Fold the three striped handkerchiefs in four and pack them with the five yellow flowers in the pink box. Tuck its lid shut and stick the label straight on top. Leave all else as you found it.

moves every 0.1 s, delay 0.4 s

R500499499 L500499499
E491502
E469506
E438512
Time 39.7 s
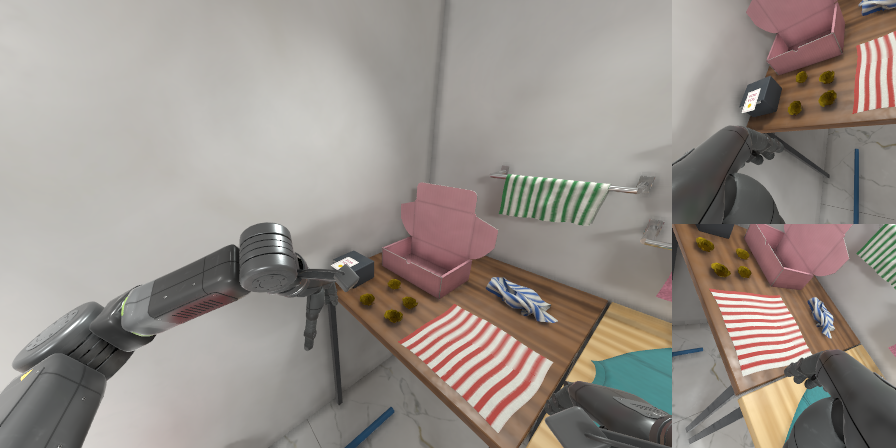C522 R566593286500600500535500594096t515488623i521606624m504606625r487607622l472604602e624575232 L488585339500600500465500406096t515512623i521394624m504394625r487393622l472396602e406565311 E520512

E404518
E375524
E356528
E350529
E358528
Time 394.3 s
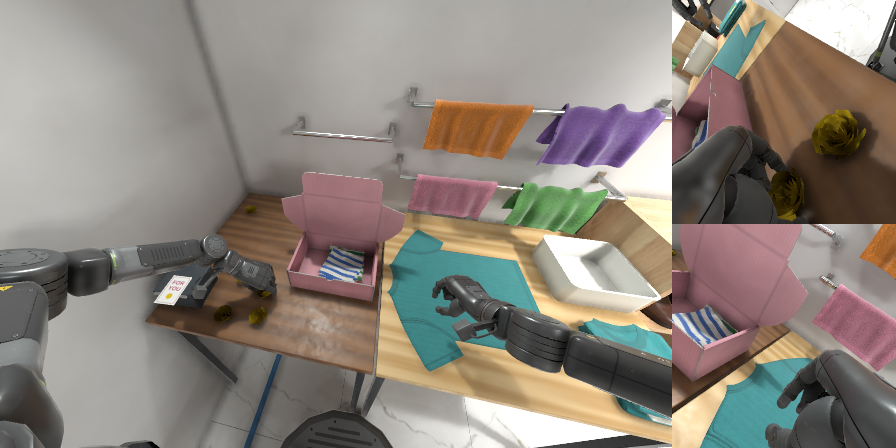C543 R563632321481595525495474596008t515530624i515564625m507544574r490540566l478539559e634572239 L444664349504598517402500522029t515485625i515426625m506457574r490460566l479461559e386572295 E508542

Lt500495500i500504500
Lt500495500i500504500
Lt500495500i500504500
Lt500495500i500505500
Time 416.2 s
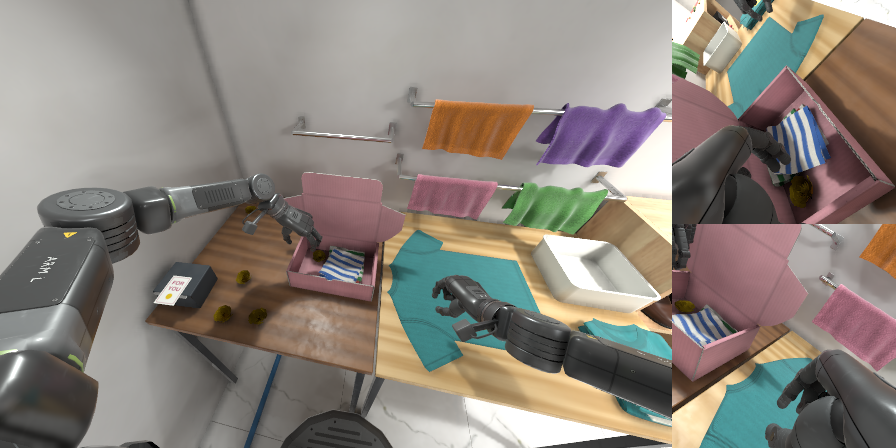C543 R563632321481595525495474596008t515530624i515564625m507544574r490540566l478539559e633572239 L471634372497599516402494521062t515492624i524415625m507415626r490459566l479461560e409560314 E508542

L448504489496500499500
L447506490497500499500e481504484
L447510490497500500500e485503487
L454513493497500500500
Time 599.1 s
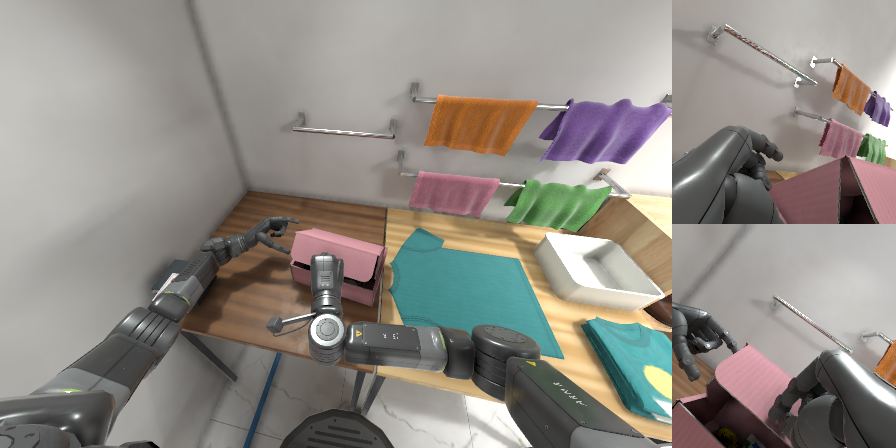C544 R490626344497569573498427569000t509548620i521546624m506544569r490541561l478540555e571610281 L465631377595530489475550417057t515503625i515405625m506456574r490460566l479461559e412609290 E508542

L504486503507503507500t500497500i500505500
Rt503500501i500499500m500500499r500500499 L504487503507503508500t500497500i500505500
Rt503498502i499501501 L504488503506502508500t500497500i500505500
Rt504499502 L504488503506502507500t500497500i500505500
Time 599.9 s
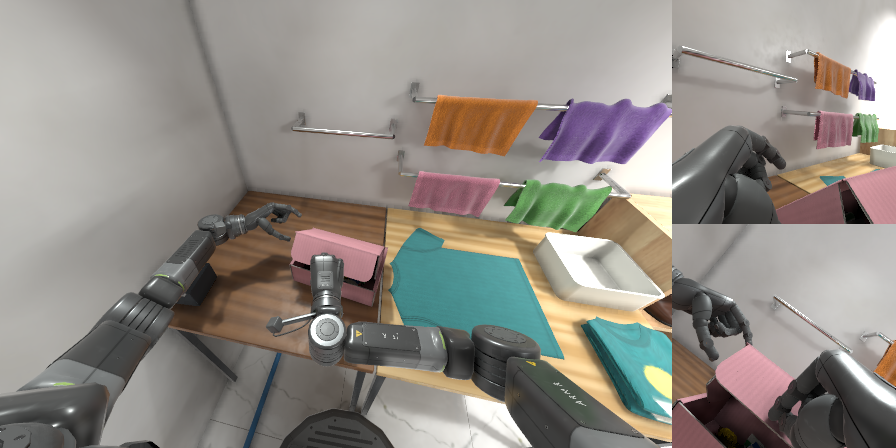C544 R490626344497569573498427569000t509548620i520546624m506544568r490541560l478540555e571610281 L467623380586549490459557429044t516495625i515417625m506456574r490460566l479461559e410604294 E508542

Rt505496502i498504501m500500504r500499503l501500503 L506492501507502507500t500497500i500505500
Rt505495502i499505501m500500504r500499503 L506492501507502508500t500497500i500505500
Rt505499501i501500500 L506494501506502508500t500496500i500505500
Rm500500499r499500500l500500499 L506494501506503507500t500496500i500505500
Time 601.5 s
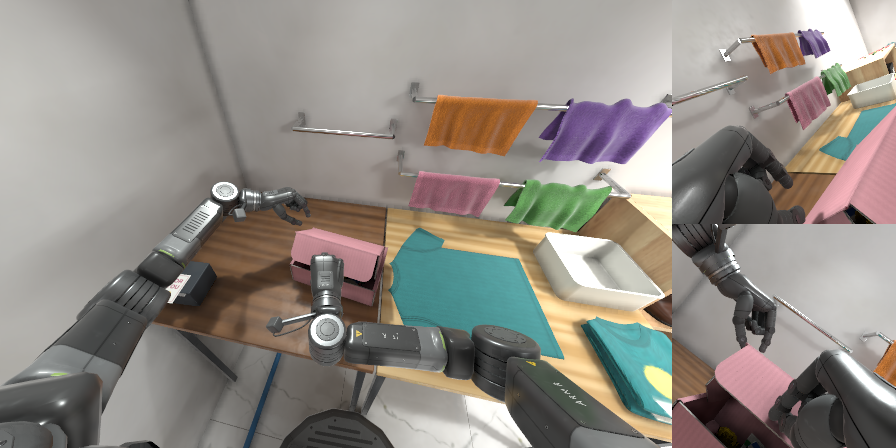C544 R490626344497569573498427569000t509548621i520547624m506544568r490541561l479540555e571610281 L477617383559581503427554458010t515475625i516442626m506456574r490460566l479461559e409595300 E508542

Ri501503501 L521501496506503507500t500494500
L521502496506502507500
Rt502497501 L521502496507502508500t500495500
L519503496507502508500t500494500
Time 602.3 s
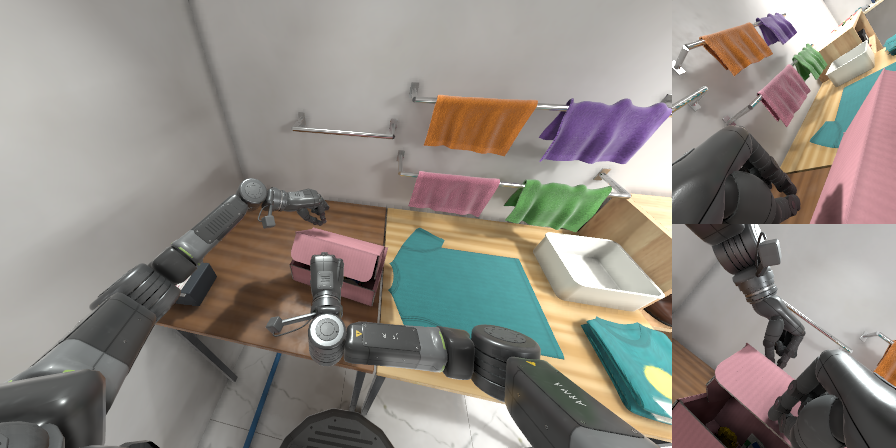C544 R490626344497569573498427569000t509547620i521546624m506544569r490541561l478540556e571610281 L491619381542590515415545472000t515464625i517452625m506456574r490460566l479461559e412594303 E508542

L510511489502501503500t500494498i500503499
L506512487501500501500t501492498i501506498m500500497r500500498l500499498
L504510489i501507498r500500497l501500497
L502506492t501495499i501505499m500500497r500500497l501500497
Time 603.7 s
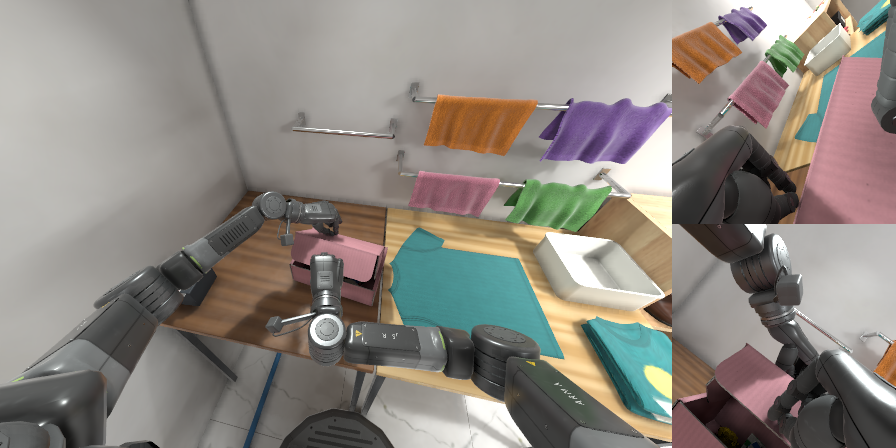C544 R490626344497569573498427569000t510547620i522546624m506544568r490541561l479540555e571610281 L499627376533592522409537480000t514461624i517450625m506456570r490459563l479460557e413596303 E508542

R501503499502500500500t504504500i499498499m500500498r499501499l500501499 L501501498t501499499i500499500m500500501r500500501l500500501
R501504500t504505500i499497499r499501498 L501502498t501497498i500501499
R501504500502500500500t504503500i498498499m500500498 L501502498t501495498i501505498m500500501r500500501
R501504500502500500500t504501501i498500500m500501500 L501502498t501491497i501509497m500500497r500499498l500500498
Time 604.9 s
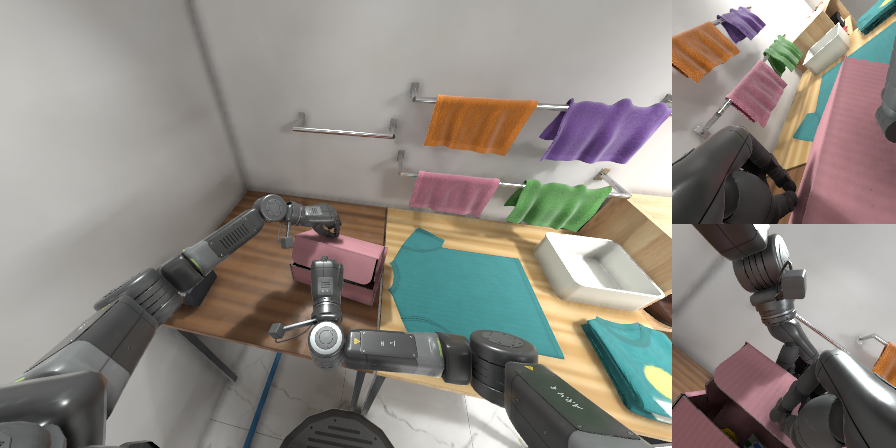C544 R490629345498564577498423564000t509547621i519546624m506544569r490541562l479540556e570611279 L499628375533592522409537480000t513459624i517449626m506456567r490459560l479459554e413596302 E508542

R501504501502500500500m500500498r500500498 L500500498
R501504500502500501500r500500498l500500498 L501500498
R501504500502500501500i501504502m500500498r500500498 L501501498
R502505501502500500500
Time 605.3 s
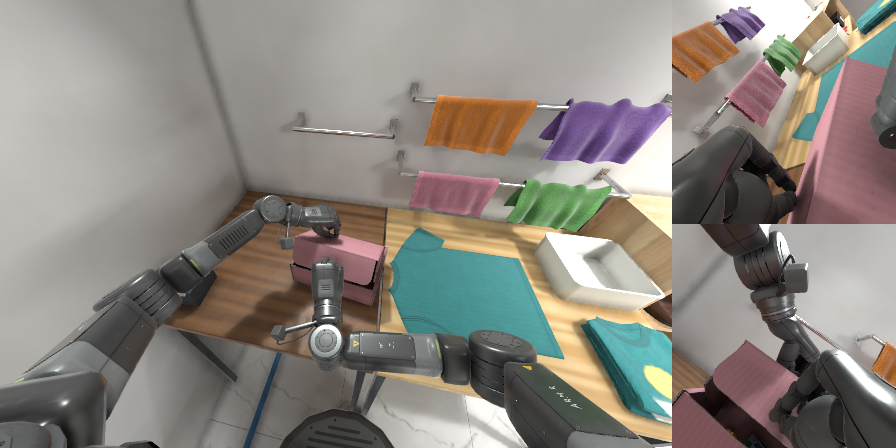C544 R490631345498562578498422562000t509547621i520545624m506544572r490541565l478540558e570611279 L499629375533592522409537480000t513459624i518448626m506456568r490459560l478460555e413597302 E508542

R502504501502500500500 L500501498t501497499i500504498l501500500
R501504501502500500500t502501500i501499500m500500499l501500499 Lt502493498i501509497m500500499r500499499l501499499
R501504501502500500500t502503499i502497499m500500497r500501497l501501498 L501501498i501509497m500500497r500499498l501499498
R501504501l501501498 Lt502499500i500502499r500499497
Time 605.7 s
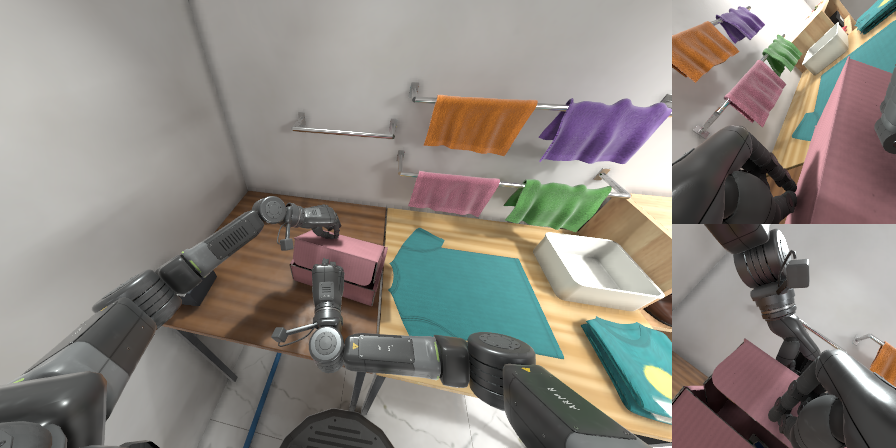C544 R491633346498560580498420560000t509547621i521546624m506544570r490541562l478540556e570612279 L499629374533592522409537480000t513460623i518449626m506456568r490459561l478460555e412597302 E508542

R501502501t502499500i500501500m500500497l500501498 Lm500500499r499500499l500500499
R501501501501500501500t502501499i499499499m500500497r500501497l500501498 L501500499t502500500m500500501l500500501
Rl500501498 Lm500500502r500500501
Rt502501500m500501498l500501498 Lt502496498i501506498r500500501
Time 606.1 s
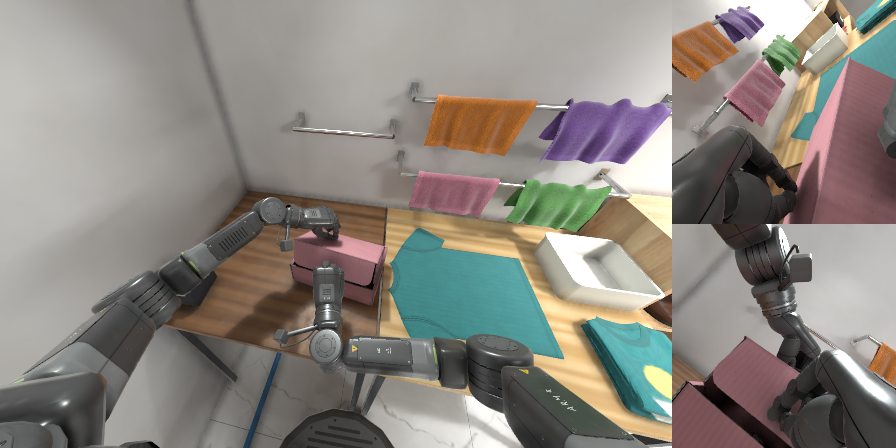C544 R491635346498558582498418558000t510549620i523545624m506544567r490541560l479540555e569613278 L499630374533592522409537480000t513459623i518450625m506456566r490458559l479459553e412597301 E508542

Ri500499500r500501498 L500500499t502494498i501509497m500500499r500500499l500500499
Rm500501499 Lm500500497r500499498
Lt502500500i500502499l500499498
Lt502501500m500499500r499500500l501500500
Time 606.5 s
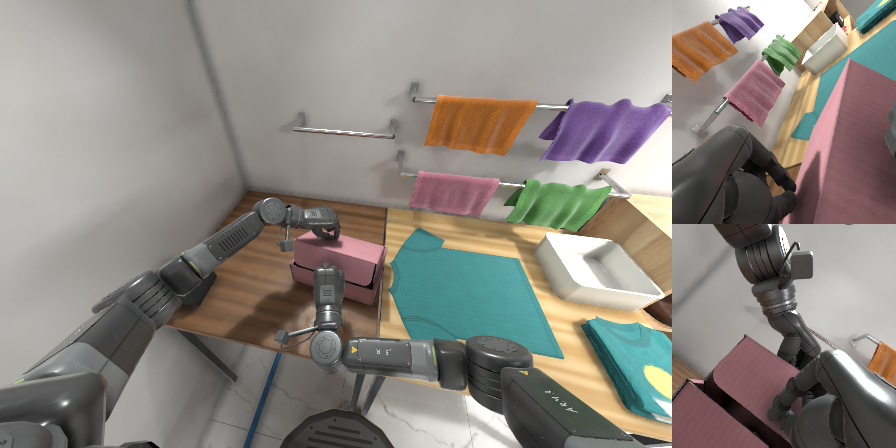C544 R491636346498557582499418557000t510550619i522545623m506544564r490542557l478542552e569613278 L499630374533592522409537480000t513459623i518448625m506456567r490458559l479459554e412597301 E508542

Lm500500502r500501501
R500499501 L501500499r500501502l501501502
R501500502 Lm500501502
R501501502501499500500 L501501498t501506502i499497501m500501508r500501507l500502506
R502501503t502501500 Lt501505502
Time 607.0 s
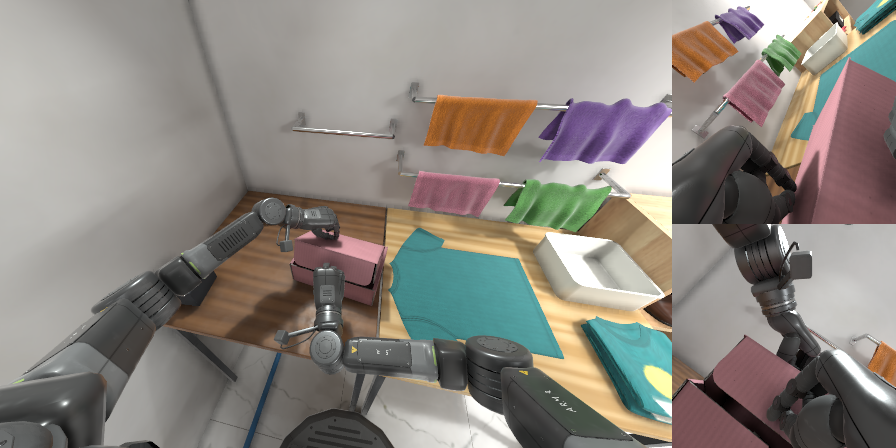C544 R491636346498557582499418557000t511550619i523545624m506545563r490543556l478542551e569613278 L499630374533592522409537480000t513458622i518448625m506456565r490458558l479459553e412597301 E508542

R502501503501500499500 L500502498i500498501r500501505
R502501503 Lt502504501i500501500
R501502503501500500500 L500502498t502503502
L500502498t502503502
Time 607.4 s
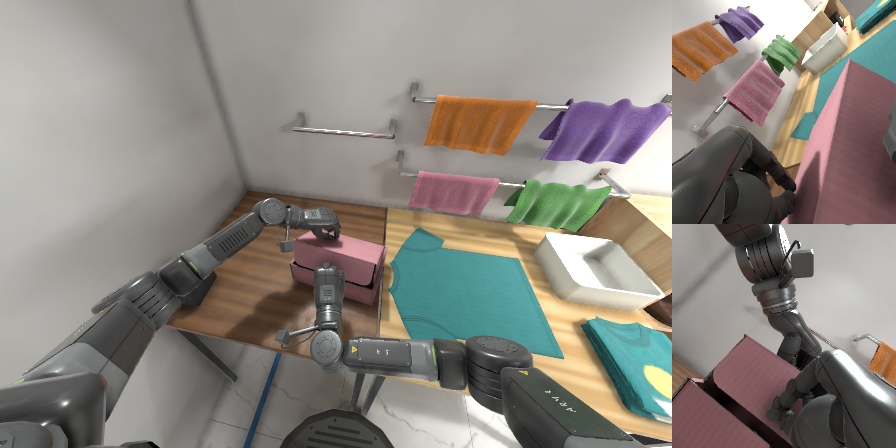C544 R491636347498557582498418557000t510550619i523545624m506545563r490543556l478542551e569613278 L499630374533592522409537480000t512459622i518447626m506457571r490459563l479461557e412597301 E508542

R501501502501500500500 L500503498t502504501i500503499
R501500502 Lt503500499i501509497m500500498r500500498l500499498
R501500502501500500500 Lt503497499i501512496m500500497r500500497l501500497
Lt503497499m500500497r500500497l501499497
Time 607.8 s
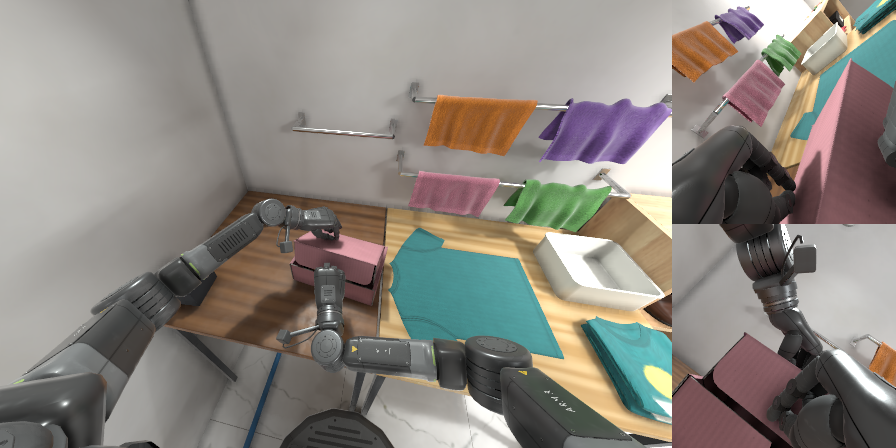C544 R491637348498556583498417556000t511550620i523545624m506545563r490543556l478542551e569613278 L499630374533592522410537480000t512459622i517446626m506457574r490460566l479461559e412597301 E508542

R501499501 Li502509496m500500497r500500497l501499497
Lt503503501i501502499m500500497r500500497
Lm500500497r500500497l500500498
Lm500500497r500499498l500499499
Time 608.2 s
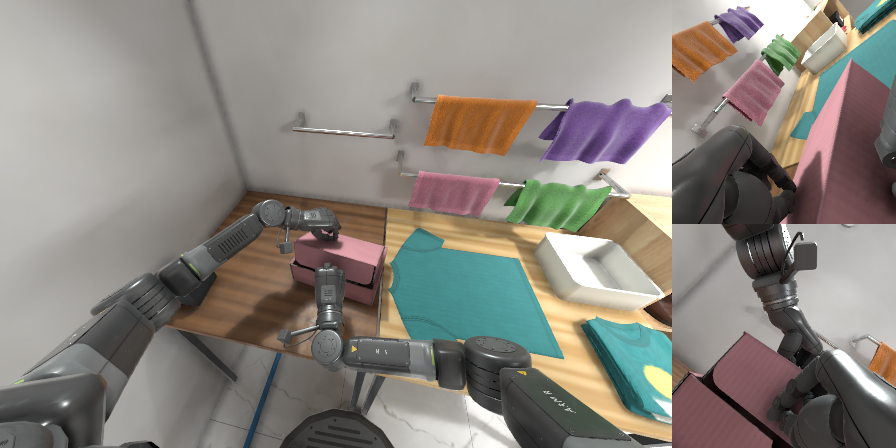C544 R492638348499555583497417555000t511549620i523545624m506545563r490543556l478542551e569613278 L498631374533592522410537480000t513458622i517449625m506457572r490460564l479461557e412598301 E508542

Lt503500500i501506498m500499498
R501499501 L501502498t503498499i502508497m500499498r500499499l500499499
R501500500 Li501508497m500499498r500499498l500499498
R501501500 L501502497m500500497
R500502500i499498499 L500503497m500500497r500499498l500500498
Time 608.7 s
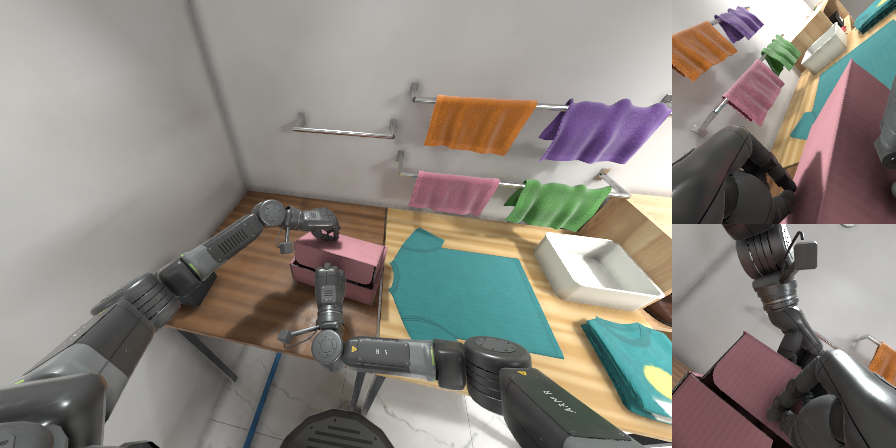C544 R492638349498555583497417555000t511549620i523545624m506545563r490543556l478542551e569614278 L498631374533592522410537480000t513458622i518448625m506457567r490459560l479460554e412598301 E508542

R500502500 Lt502504502i500501500m500499498l500500499
R500502500 L500503498t502503501m500500501r499500500l500501501
R500502500 L501503498t503499500i501506498m500500502
R500502499 L500504497t503499499i501508497m500500501r500499500l501500500
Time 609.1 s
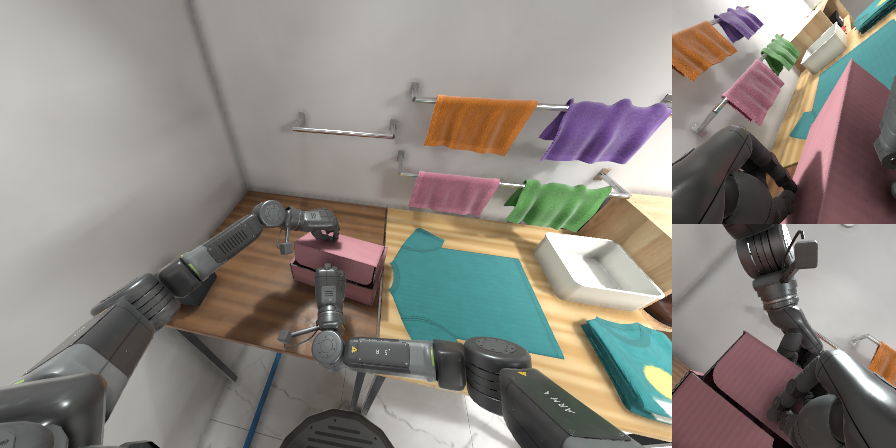C544 R492639348498555583498417555000t511550620i522545624m506545563r490543556l478542551e569614277 L498631373533592522410537480000t512458621i518450625m506456564r490458558l478458552e412598301 E508542

Ri500499500 L500504497m500500499r500499499l500499499
R500500498 L500504497
R500499498 L501504497t503501501i500504498m500500499
R500498497 L501505497m500500501l501500501
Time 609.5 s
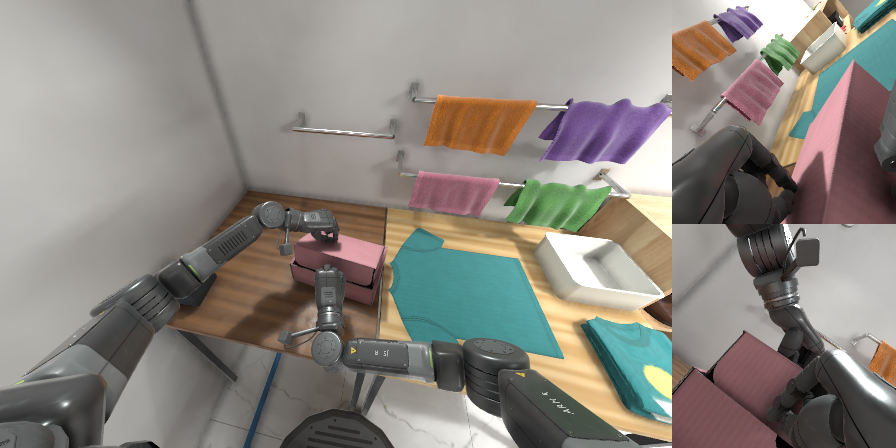C544 R492640349499555583498417555000t510549620i522544623m506545563r490543556l478542551e568614277 L498632373533592522410537480000t512458621i519449625m506456565r490458558l478459552e412598300 E508542

R500497498 Lt503501502r500500501l501501501
R500497497e500497503 L501503498t503499501i499506498
R500497497t501496502i498504502e500498503 L501503498t504498501i500508498
R499497496m500499502r500499502l501499501 Li500509497m500500499r500500499l500500499
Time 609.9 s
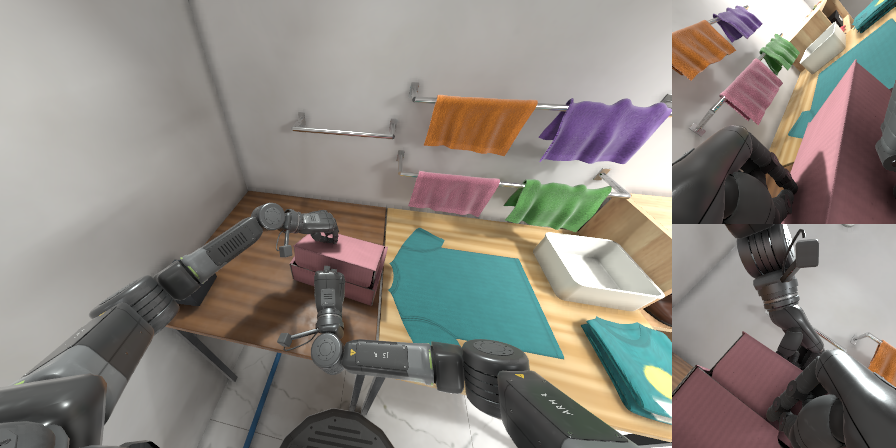C544 R491641348498555583498417555000t511549620i522545624m506545563r490543556l478542551e568614277 L498633373533592522410537480000t512458620i519450625m506456564r490457557l478458551e411599300 E508542

R500497496m500499503r500499503l501499502 Lt504498500l500499499
R499497496t502497501i500503501m500499504r500499504l501499503 L501502498r500499498
R500497497m500500504r500499503l500499503 Lt504496500i500509497m500499499
R500498497m500500503r500499503
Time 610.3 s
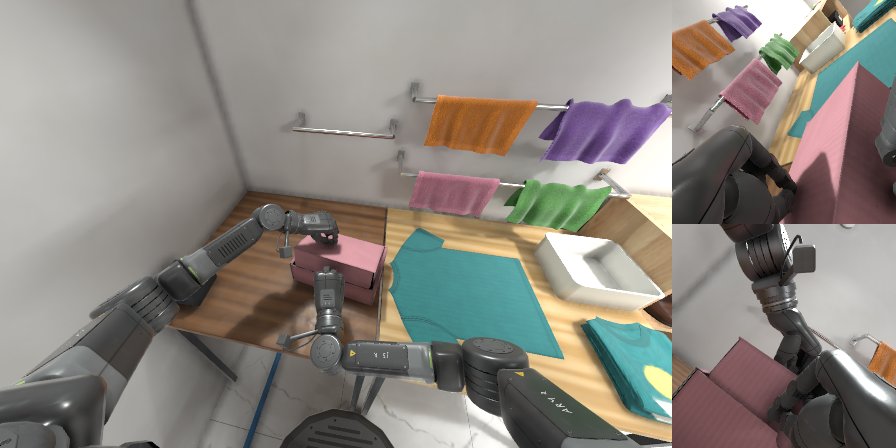C544 R491640347498555583497416555000t510548620i521546624m506545563r490543556l478542551e568614277 L498633372533592522410537480000t512457621i518449626m506456565r490457558l479459552e411599300 E508542

R500497496 Lt503503501i500503499
R500498496r500500501 L501503499t504503501i501504499m500501502r500501501l501501501
R500497497r500500499 Lm500501503r500501503l501501502
R500498497i501503501 L500503498t504501500i502505498m500501504r500501503l501501503
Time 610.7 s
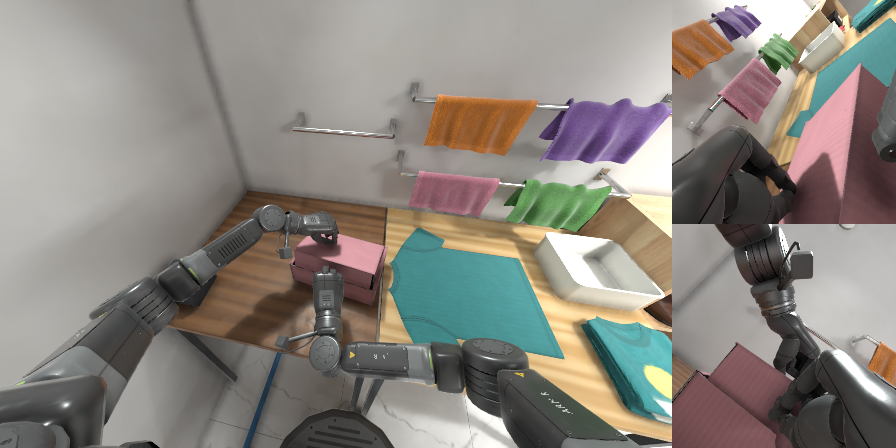C544 R491639346498555583497417555000t509547621i521547624m506544568r490541560l479540555e568614277 L498634372533592522410537480000t511457622i517449625m506455563r490457556l478458551e411599299 E508542

R500498497t502498500m500500499 L500503498t504497499i502509496m500500501l500500501
Lm500500499r500500499l500500499
R500498499 Lm500500497r500499498l500499498
Lt503502501i500499500m500500498r500499498
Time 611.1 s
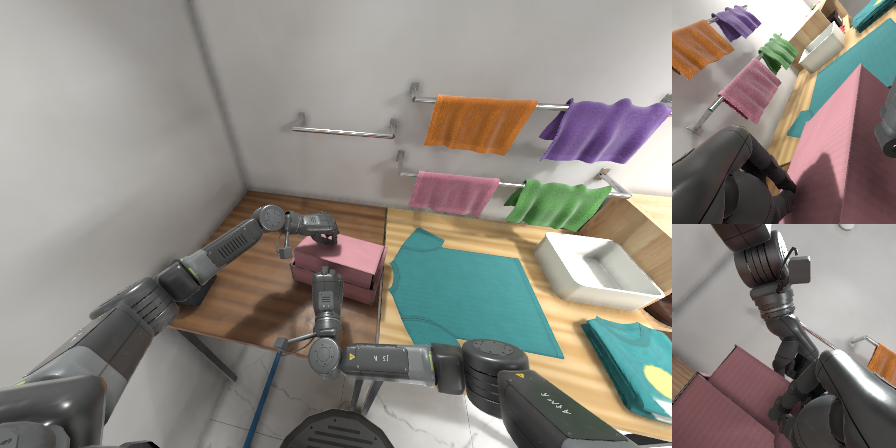C544 R490638345498555583497417555000t509547621i521547624m506544569r490541561l478540555e568614277 L498634372533592522410537480000t511457622i517449626m506456565r490458558l479459553e411599299 E508542

Rr500501500 Lm500500501r499500500l500500501
Lr500501502
Lt503501500i501501500m500500503l500501502
R502497499499500500500 L500502499t503497499i501505498m500500501r500500501
R503493498498500500500 L500503498m500500499r500499498l500500499
R505489498496500500500 L501503498t503498499m500500497l500499498
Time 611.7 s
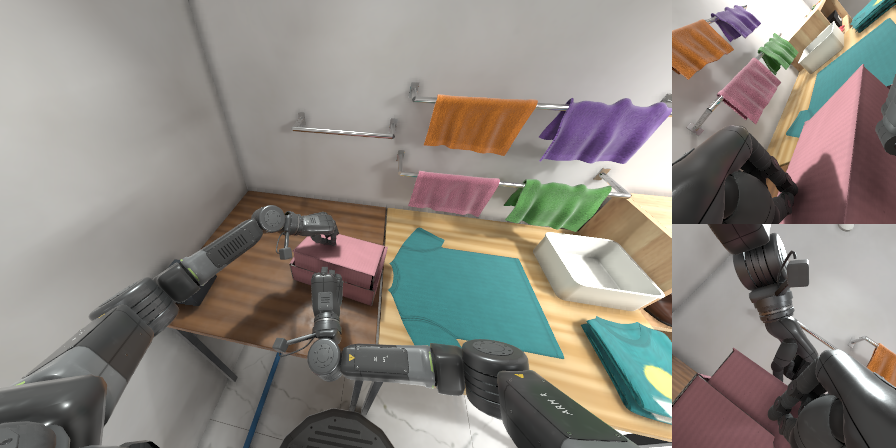C544 R490638344498555583498417555000t510546620i521546624m506544568r490541561l478540555e568615277 L498634372533592522410537480000t511458622i519451625m506456565r490457558l478459552e411599299 E508542

R506487497494500501500 L501504498t503501500i500504498
R507487498493500501500 Lt503500501i499505498m500500499l501500500
R507487498493500500500 L501504498m500500501r500501501
R506488499493500500500t501498501 L501504498t503499501m500500502l501501501
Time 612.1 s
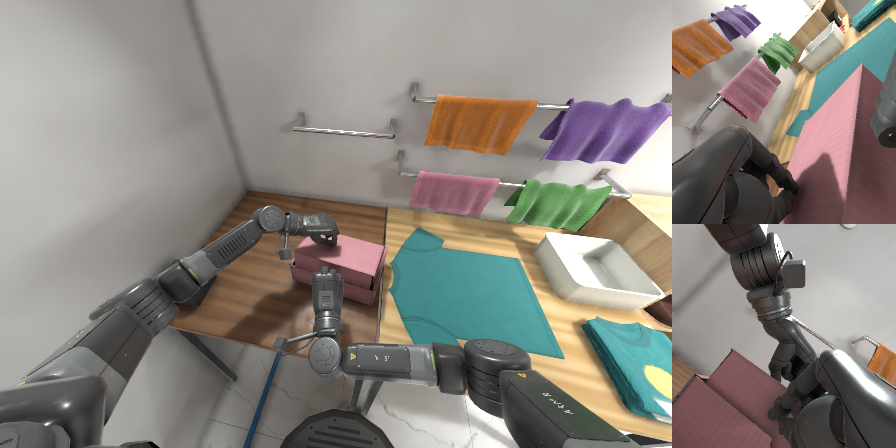C544 R490637344498557582497418557000t510546620i521546624m506544568r490542561l478540555e569614277 L498634372533592522410537480000t512457621i520451625m506456566r490457558l478459553e411599299 E508542

R507490499493500500500e508492505 Lt504498501i500507498m500500501l500500501
R507493501492500500500 L501504498t504496500i500508497r500500499l500499500
R507493502492500500500 Li500509497m500500498r500499498l500499499
R507494503492500500500 L501504498m500499498
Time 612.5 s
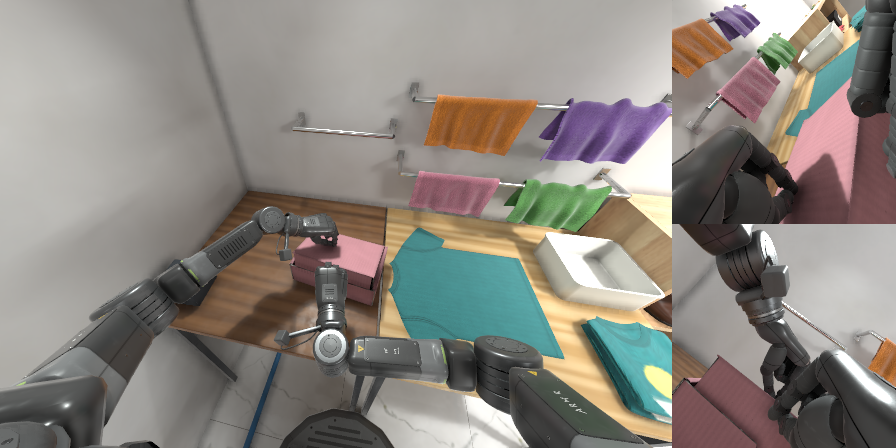C544 R493632343498564577498423564000t510546620i521546624m506544568r490542561l478540555e572613278 L498635372533592522410537480000t511457621i519450625m506456565r490458558l479459552e411600299 E508542

R508494503493500500500 L501503499t505496499i500510496l500500499
R508495504493500500500 Ll500500499
R507496505493500500500 L501502499t504502501i500503499m500500499
R507497505493500500500 L501503499t504502501i501502499m500501501r499500501l501501501
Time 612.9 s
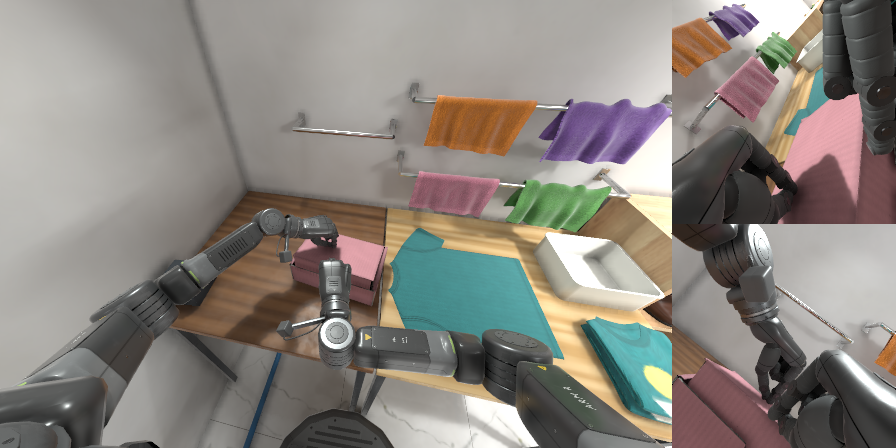C544 R495630344498572569498431572000t509546620i521547624m506544568r490542561l478540555e575610279 L498636371533592522409537480000t511456622i518450625m506456564r490458557l478458552e411600298 E508542

R507499505493500499500 Lt504502501m500501503r500501502l501501502
R507500505492500499500 L500503499t504502501m500501504r500501503l501501503
R507501506492500500500 L500502499t504501500i501504499
R508503506493500500500 L500503499t504497499i501508497m500500501l500500501
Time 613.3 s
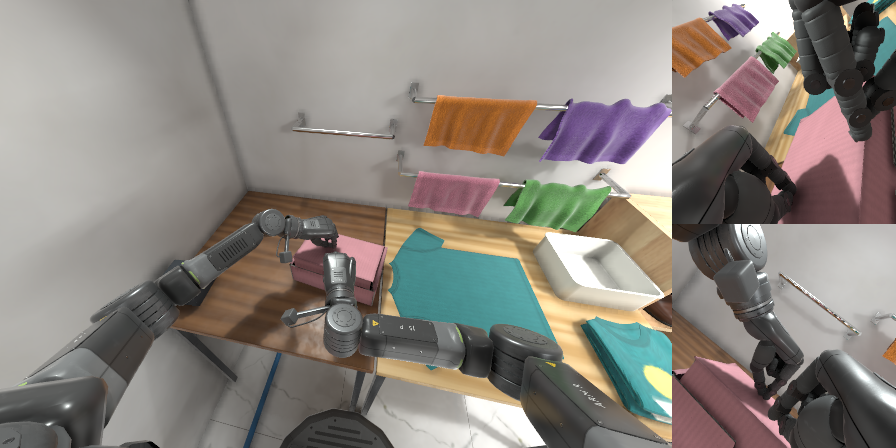C544 R498629345498578562498438578000t509546620i521547624m506544568r490542561l478540555e577608280 L498637371533592522410537480000t511457622i517450625m506455563r490457556l478458551e411600298 E508542

R507504506494500500500 Lt504497499m500499498r500499498l500499499
R506503505495500500500t502499501 L501503499i501508497m500500497l500499498
R504502504496500500500e503494504 Lt503504501i500501500m500500497r500499497
R503502502 Lm500501500r499500500
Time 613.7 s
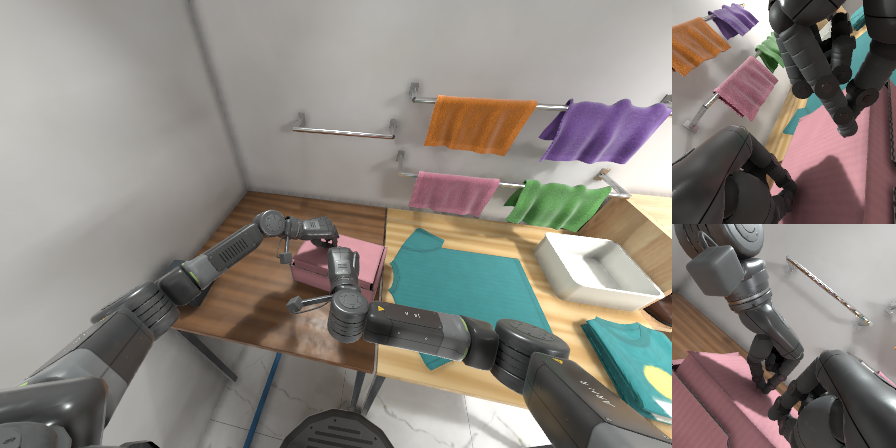C544 R500630347498585553498447585000t509546620i521547624m506544568r490542561l478540555e579606282 L498637371533592522410537480000t511457621i518449626m506456567r490458560l479460554e411601298 E508542

R502500500499500500500 Lt503501500i500504498m500500502r500501501l500501501
R501499499 Lt503498499i501508497m500500501r500500501l500500501
Li501507497m500499499r500500499l500500499
Lt502501500i500503499m500499497r500499498
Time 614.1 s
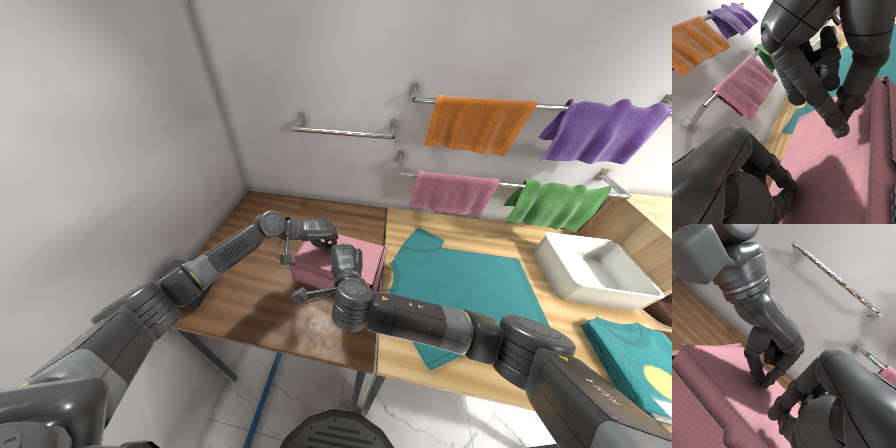C544 R502631349499588548497452588000t509546620i521547624m506544568r490542561l478540555e580605282 L498638371533592522410537480000t511457621i519450626m506456564r490457557l478459552e412601298 E508542

Lt503499500i500505498m500499498
Lt503497500i499507497
hold
R500499498 Lt503496500l500499499
Lt504496500i500507497
Lt503508503i498497501m500502508r500502507l501502506
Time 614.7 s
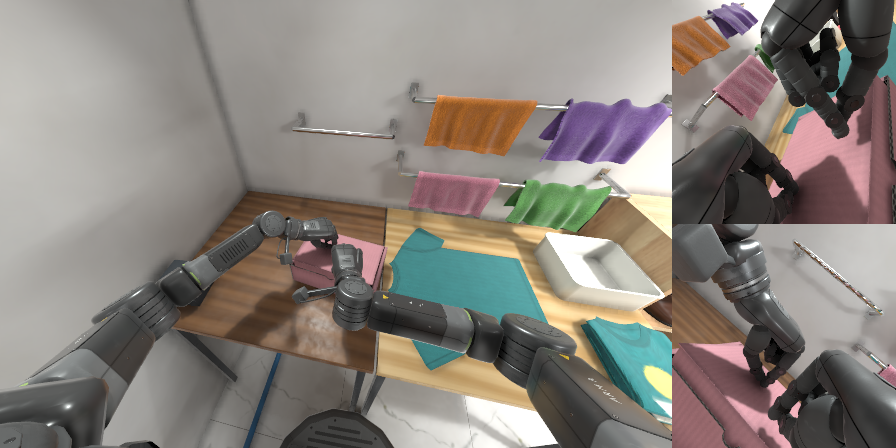C544 R502632349499588547497453588000t509546620i521547624m506544568r490542561l478540555e581604283 L498638371533592522410537480000t511457621i519451625m506455563r490457556l478459551e412601298 E508542

Lt503504503i498498501m500502511r500503510l501503509
Lt504504503
R501500499 Lt504502503
R501504499 Lt503500502
R501508499 Lt503503501i500502499
